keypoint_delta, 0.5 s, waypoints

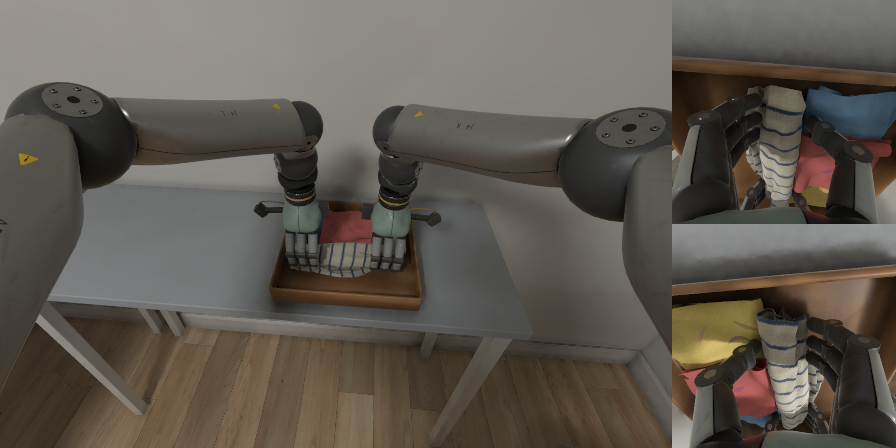R 106 525 505, -3 100 1, -9 1 -100, 51, tips 0 -35 145, 23 33 147, 0 34 147, -23 33 147. L -64 524 517, 3 100 1, 9 -2 100, 49, tips 0 34 145, 23 -33 147, 0 -33 147, -23 -33 146. Base. Camera 554, 0 66 76, 100 0 0

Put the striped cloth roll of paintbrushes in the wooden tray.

R501500505498499488501499513t500507499i500495499m500494499r500494499 L501500504497499491500500513t500495500i500504500m500505500r500504500 B500501500
